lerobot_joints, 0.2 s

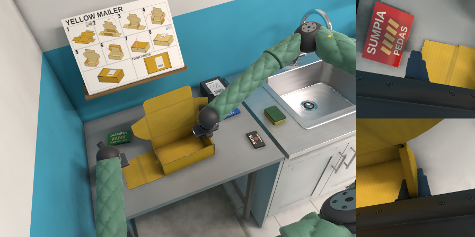R joints 94 4 -112 95 68 -73 107, 738 209 20, 38 -6 -92, -15 -99 0, 9. L joints 43 72 -47 96 71 -65 12, 798 616 34, 40 -6 -91, -14 -99 0, 0. Torso joints 739. Base. Camera 70 628 956, 64 -29 -71, -52 -84 -12
{"right_j1.pos": 93.8, "right_j2.pos": 4.4, "right_j3.pos": -111.6, "right_j4.pos": 95.3, "right_j5.pos": 68.0, "right_j6.pos": -73.2, "right_j7.pos": 106.5, "right_grip.pos": 9, "left_j1.pos": 42.9, "left_j2.pos": 71.9, "left_j3.pos": -47.1, "left_j4.pos": 95.6, "left_j5.pos": 71.5, "left_j6.pos": -64.7, "left_j7.pos": 11.6, "left_grip.pos": 0, "t1.pos": 739.1, "forward.pos": 0.0, "left.pos": 0.0, "turn_left.pos": 0.0}

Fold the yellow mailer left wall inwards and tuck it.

{"right_j1.pos": 93.7, "right_j2.pos": 4.2, "right_j3.pos": -112.4, "right_j4.pos": 95.6, "right_j5.pos": 66.4, "right_j6.pos": -72.9, "right_j7.pos": 107.3, "right_grip.pos": 6, "left_j1.pos": 42.9, "left_j2.pos": 71.8, "left_j3.pos": -47.1, "left_j4.pos": 95.5, "left_j5.pos": 71.4, "left_j6.pos": -64.6, "left_j7.pos": 11.4, "left_grip.pos": 0, "t1.pos": 738.5, "forward.pos": 0.0, "left.pos": 0.0, "turn_left.pos": 0.0}
